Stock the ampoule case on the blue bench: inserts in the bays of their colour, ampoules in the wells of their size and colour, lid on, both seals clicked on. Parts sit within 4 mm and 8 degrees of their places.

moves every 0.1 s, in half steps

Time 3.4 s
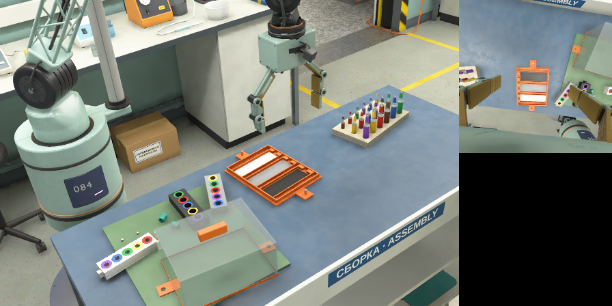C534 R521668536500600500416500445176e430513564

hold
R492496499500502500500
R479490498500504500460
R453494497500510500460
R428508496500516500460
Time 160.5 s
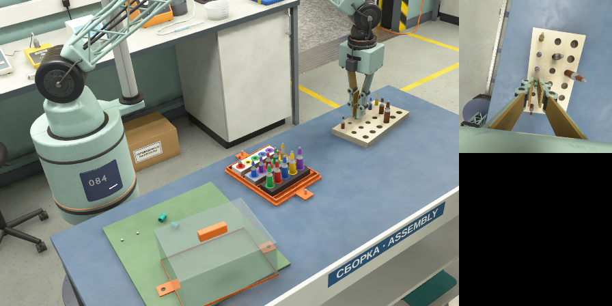C534 R586717623500600500569500428011e492562612

R497462500
R488434494
R478422487
R454424472
R430442459500502500500
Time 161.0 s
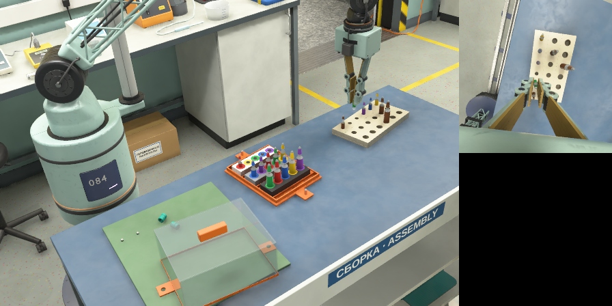C534 R581700620501600500569499427011e484549610

R416464450
R409478448500502503500
R408492446
R408498446499502506500
R407502444
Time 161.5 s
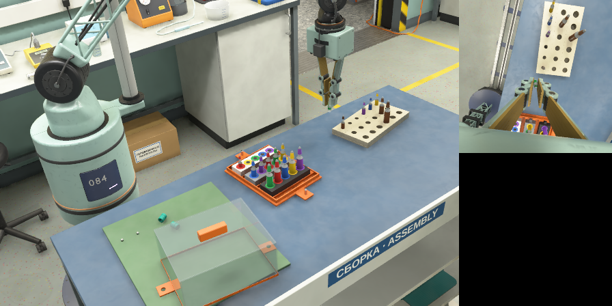C534 R557695606502600500568499426011e468531602

R408506443498504504500
R407504444
R407504444
R408504446499502506500
R408506446
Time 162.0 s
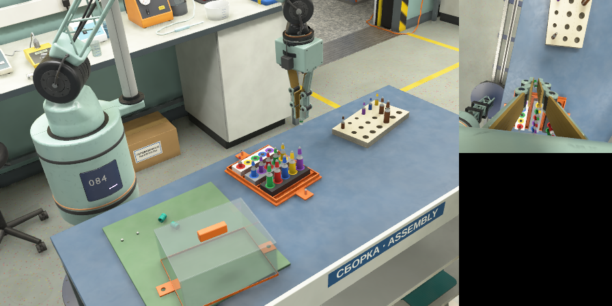C534 R533696591502600500566499425011e456520593

R410506445498502504500
R407506444498504504500
R408508446
R409514448
R415524449498502504500
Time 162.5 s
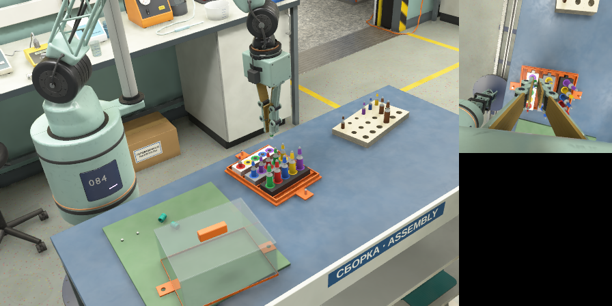C534 R511698578502600500564499423011e445513584

R427532455
R451538471
R478540487
R495530496
R499518498
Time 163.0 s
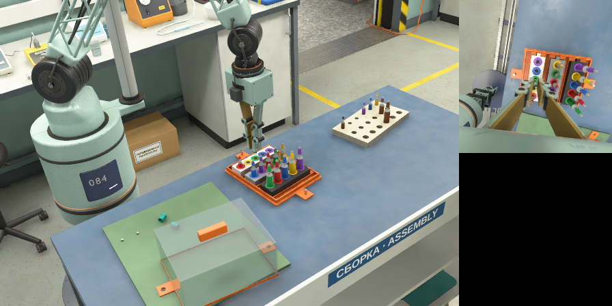C534 R497707570501600500563500423011e447515579

hold
hold
hold
hold
R500502500
